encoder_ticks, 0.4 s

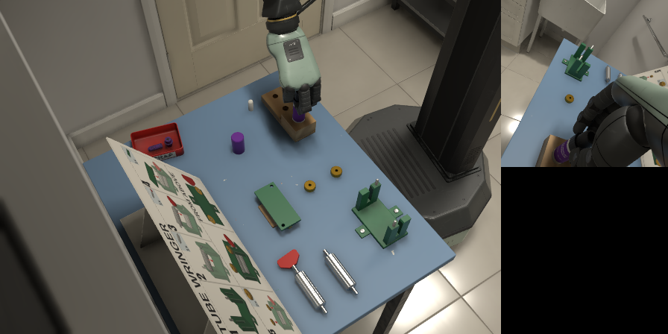R joints -7 16 93 33 -102 -70, 543 160 124, -3 -8 -100, 7 99 -8, 19, tips 19 33 149, 31 71 149, 8 73 149, -13 52 67. Torso joints 832. Base. Camera 899 869 1036, -17 -53 -83, -93 37 -4
1973,2229,3110,2421,893,1251,19,19,33,149,31,71,149,8,73,149,-13,52,67,832,0,0,2048

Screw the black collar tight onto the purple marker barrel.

1945,2133,3240,2278,1067,1647,5,22,59,141,29,62,146,8,64,145,-13,52,67,832,0,0,2049
